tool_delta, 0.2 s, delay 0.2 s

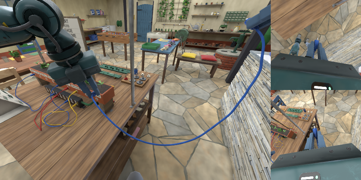R 276 13 281, -4 61 79, 100 2 3, 13. L -137 206 275, 18 97 17, 91 -22 34, 13. Base. Head 0 35. Camera 577, 0 58 82, 100 0 0

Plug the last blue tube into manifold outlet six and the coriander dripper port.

R428513547496467501487 L542412433509531533487 B500500500
